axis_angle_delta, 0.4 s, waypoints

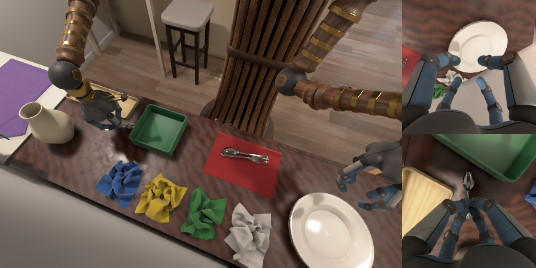R 557 -476 48, -7 13 -99, 96 -25 -10, 2, tips 0 -10 180, 11 1 181, 0 12 180, -11 1 180. L 543 398 188, 37 0 -93, -14 99 -6, 60, tips 0 40 179, 39 0 179, 0 -39 179, -40 0 179. Base. Camera 817 0 745, -44 -15 -88, -36 93 2

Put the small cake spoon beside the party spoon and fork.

right position: -0.2 0.1 -0.5; rotation: -0.85 -0.51 -0.15 2.5; gripper: 0.8; thumb: 0.0 -0.3 -0.2; index: 0.2 0.0 -0.1; middle: 0.0 0.1 -0.1; ring: -0.1 0.0 -0.1
left position: 0.0 0.1 0.0; gripper: 6.0; thumb: 0.0 0.0 0.0; index: 0.0 0.0 0.0; middle: 0.0 0.0 0.0; ring: 0.0 0.0 0.0
base: 0.0 0.1 0.0
